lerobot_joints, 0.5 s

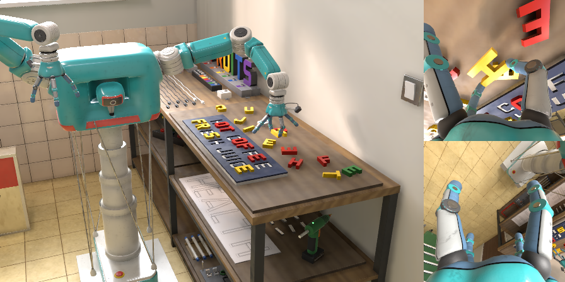R joints 141 70 -112 113 -47 82 147, 359 -217 323, 0 0 -100, 0 100 0, 126, tips 0 -73 123, 72 0 123, 0 72 123, -72 0 123. L joints 75 103 -98 89 -72 65 -2, 363 621 68, 1 -1 -100, 100 4 1, 55, tips 0 34 123, 98 0 106, 0 -34 123, -98 0 106. Torso joints 440. Base. Camera 2037 -255 844, -86 31 -40, 34 94 -2
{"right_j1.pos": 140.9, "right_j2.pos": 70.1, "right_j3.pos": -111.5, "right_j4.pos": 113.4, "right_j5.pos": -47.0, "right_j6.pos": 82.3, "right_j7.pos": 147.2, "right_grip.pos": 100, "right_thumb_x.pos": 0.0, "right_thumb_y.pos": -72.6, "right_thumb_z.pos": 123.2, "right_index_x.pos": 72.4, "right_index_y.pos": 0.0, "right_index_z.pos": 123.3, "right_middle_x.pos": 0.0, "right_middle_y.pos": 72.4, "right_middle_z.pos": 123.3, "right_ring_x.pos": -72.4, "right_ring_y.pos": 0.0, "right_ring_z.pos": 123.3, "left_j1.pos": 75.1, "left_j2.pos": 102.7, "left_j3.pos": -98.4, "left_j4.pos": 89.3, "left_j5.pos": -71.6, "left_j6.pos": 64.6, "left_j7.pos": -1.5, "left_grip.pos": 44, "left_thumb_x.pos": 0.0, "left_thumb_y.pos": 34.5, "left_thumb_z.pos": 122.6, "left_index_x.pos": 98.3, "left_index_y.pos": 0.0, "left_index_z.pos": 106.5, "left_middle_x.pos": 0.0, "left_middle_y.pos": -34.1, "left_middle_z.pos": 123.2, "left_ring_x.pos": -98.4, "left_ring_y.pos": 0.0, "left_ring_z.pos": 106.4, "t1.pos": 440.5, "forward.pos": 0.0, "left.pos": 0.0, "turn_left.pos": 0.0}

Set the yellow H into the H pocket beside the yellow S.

{"right_j1.pos": 140.9, "right_j2.pos": 70.1, "right_j3.pos": -111.5, "right_j4.pos": 113.5, "right_j5.pos": -47.0, "right_j6.pos": 82.3, "right_j7.pos": 147.2, "right_grip.pos": 100, "right_thumb_x.pos": 0.0, "right_thumb_y.pos": -72.5, "right_thumb_z.pos": 123.2, "right_index_x.pos": 72.3, "right_index_y.pos": 0.0, "right_index_z.pos": 123.3, "right_middle_x.pos": 0.0, "right_middle_y.pos": 72.3, "right_middle_z.pos": 123.3, "right_ring_x.pos": -72.3, "right_ring_y.pos": 0.0, "right_ring_z.pos": 123.3, "left_j1.pos": 74.9, "left_j2.pos": 109.1, "left_j3.pos": -93.6, "left_j4.pos": 121.7, "left_j5.pos": -84.4, "left_j6.pos": 63.8, "left_j7.pos": -22.5, "left_grip.pos": 32, "left_thumb_x.pos": 0.0, "left_thumb_y.pos": 24.5, "left_thumb_z.pos": 120.1, "left_index_x.pos": 98.4, "left_index_y.pos": 0.0, "left_index_z.pos": 106.4, "left_middle_x.pos": 0.0, "left_middle_y.pos": -20.3, "left_middle_z.pos": 119.4, "left_ring_x.pos": -98.5, "left_ring_y.pos": 0.0, "left_ring_z.pos": 106.3, "t1.pos": 440.5, "forward.pos": -0.1, "left.pos": 0.0, "turn_left.pos": 0.0}
